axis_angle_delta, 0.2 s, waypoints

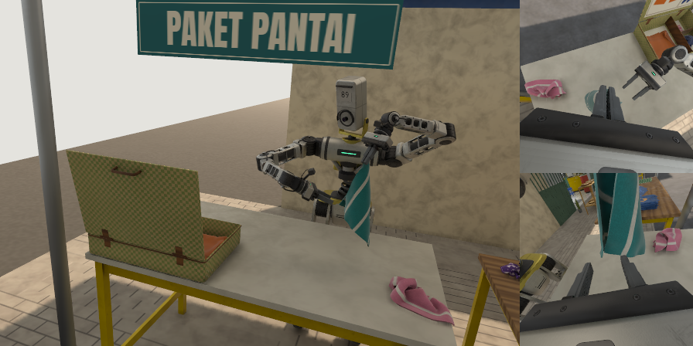R 463 -31 267, -28 88 -39, 95 31 0, 51. L 486 97 464, 50 -35 -79, -57 -82 0, 3. Base. Camera 1986 142 808, -91 -30 -28, -33 94 6

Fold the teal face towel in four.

right position: -0.7 0.8 -0.1; rotation: -0.93 -0.38 0.00 0.5; gripper: 4.0
left position: 0.0 0.0 0.0; gripper: 0.5
base: 0.0 0.0 0.0
